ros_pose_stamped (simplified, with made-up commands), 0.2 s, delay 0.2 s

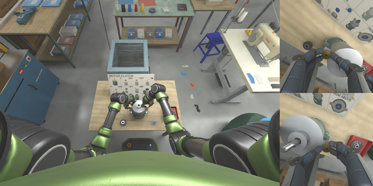R 430 -62 942, 0 -1 -100, 42 -91 1, 17, tips 0 -19 146, 12 14 147, -12 15 147. L 428 81 942, 0 1 -100, 52 -85 -1, 17, tips 0 18 146, 12 -15 147, -12 -16 147. Base. Head 0 63. Camera 96 0 1824, 45 0 -89, 0 -100 0
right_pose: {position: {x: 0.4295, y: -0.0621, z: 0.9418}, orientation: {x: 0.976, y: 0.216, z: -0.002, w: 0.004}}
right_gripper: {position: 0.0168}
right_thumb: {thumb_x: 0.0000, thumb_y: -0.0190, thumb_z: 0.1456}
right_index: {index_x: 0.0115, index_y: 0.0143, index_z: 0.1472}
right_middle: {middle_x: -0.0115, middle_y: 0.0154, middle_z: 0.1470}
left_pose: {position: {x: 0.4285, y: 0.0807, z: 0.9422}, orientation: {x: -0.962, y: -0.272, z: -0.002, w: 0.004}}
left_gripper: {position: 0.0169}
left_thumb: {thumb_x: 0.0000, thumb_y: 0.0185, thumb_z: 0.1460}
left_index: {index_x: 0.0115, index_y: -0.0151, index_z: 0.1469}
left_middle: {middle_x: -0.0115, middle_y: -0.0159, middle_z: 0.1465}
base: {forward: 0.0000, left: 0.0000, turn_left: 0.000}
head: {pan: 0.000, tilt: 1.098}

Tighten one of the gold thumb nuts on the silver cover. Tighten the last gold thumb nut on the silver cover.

right_pose: {position: {x: 0.4309, y: -0.0619, z: 0.9413}, orientation: {x: 0.959, y: -0.284, z: 0.000, w: 0.004}}
right_gripper: {position: 0.0000}
right_thumb: {thumb_x: 0.0000, thumb_y: 0.0025, thumb_z: 0.1359}
right_index: {index_x: 0.0115, index_y: -0.0013, index_z: 0.1395}
right_middle: {middle_x: -0.0115, middle_y: 0.0010, middle_z: 0.1406}
left_pose: {position: {x: 0.4272, y: 0.0793, z: 0.9422}, orientation: {x: -0.973, y: 0.230, z: -0.003, w: -0.001}}
left_gripper: {position: 0.0006}
left_thumb: {thumb_x: 0.0000, thumb_y: 0.0042, thumb_z: 0.1406}
left_index: {index_x: 0.0115, index_y: -0.0062, index_z: 0.1431}
left_middle: {middle_x: -0.0115, middle_y: -0.0062, middle_z: 0.1433}
base: {forward: -0.0001, left: -0.0001, turn_left: 0.000}
